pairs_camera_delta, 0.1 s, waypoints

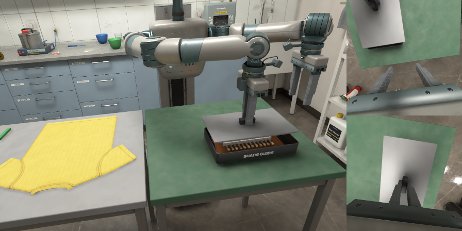R 262 16 804, 5 87 49, 14 48 -87, 17. L 484 -72 869, 5 87 48, -14 -47 87, 80. Base. Camera 524, -5 -87 -48

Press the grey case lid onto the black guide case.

R: position x=+11 y=+28 z=+6 rotation rx=-0.4 ry=+0.8 rz=+0.2 grip=-17 | L: position x=-1 y=+0 z=+0 rotation rx=+0.2 ry=+0.1 rz=-0.3 | base forward=+0 left=+0 turn_left=+0.0
